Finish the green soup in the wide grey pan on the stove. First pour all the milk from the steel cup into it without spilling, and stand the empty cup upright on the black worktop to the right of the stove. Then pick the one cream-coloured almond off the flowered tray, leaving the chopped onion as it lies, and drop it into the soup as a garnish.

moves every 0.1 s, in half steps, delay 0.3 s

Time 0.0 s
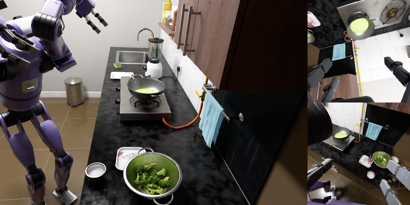C528 R396553430567563539544508410128e311580378 L436547548569572506492500600128e394538468

hold
L508500502500500498500
L522500504500500496500
L546500506500498490500
L574498505500496484500
L594500491502494478500
L604504473506490472500e572606477
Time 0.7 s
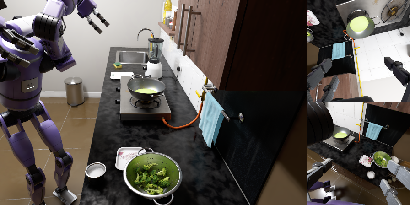C528 R396553430567563539544508410128e311580378 L444547549573568506491501600128e397539468

L600506451508490468500e590654475
L591510433508492466500e576676483
L575514417508496466500e536680484
L561518407508500468500e490668480
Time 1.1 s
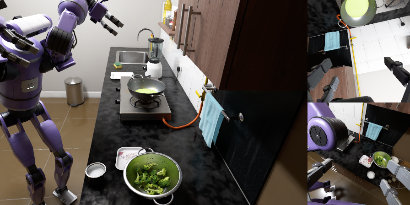C528 R396553430567563538544508410128e311580378 L462548544583554513485500599128e412560465

L547520400506504470500e464652484
L535524394506508472500e454644494
L529526392506512476500e450632502
L523530392504514478500e468630524
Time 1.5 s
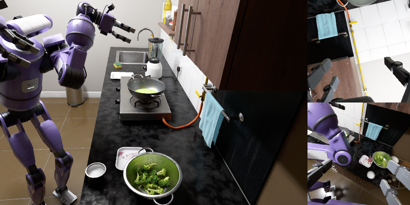C528 R396553430567563539544508410128e311580378 L478552522594531516483498599128e413596461

L515534392504516480500e486630542
L511536392504516482500e493622552
L509534392504518482500e491606556
L507536392504520482500e495596560
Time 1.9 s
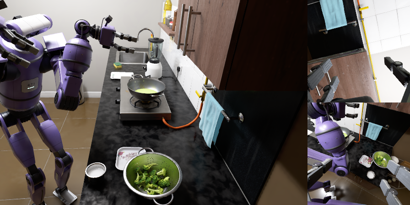C528 R396553430567563539544508410128e311580378 L482559498599515508492497600128e406625466

L507536392504520482500e485584554
L505536392504522480500e470572544
L503536390502524480500e466562540
L501538392504524482500
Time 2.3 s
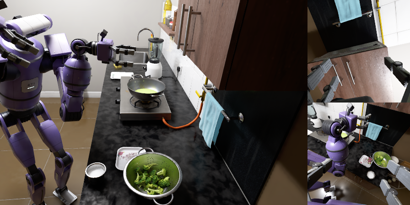C528 R396553430567563539544508410128e311580378 L483565477600503497503495600128e403646477

L499538394504526482500
L499542394504526480500
L497546396504528480500
L495548396506530482500
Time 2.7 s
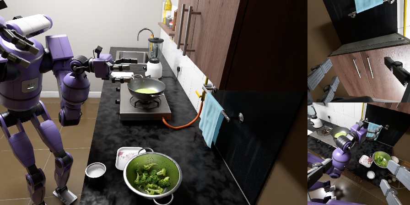C528 R396553430567563539544508410128e311580378 L484574454597489479520492598128e396658486

L493550398506532484500
L491550400506534484500
L491550404508534484500
L491550410510536484500
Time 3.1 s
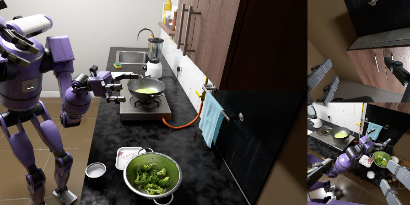C528 R396553430567563539544508410128e311580378 L482584431589478459538485591128e395665495

L491548416512536486500
L489544426512536488500
L489540434514536490500e605478569
L489538442516536492500e629458579
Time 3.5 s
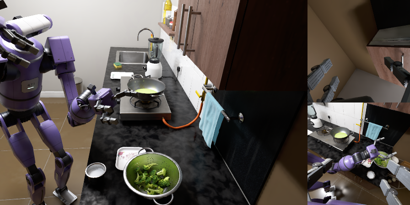C528 R396553430567563539544508410128e311580378 L480595411572473437558475577128e404668505

L490534450518534494500e653424588
L488536458520532496500e665388590
L488536466522532496500e659354580
L488540472526530498500e639328565
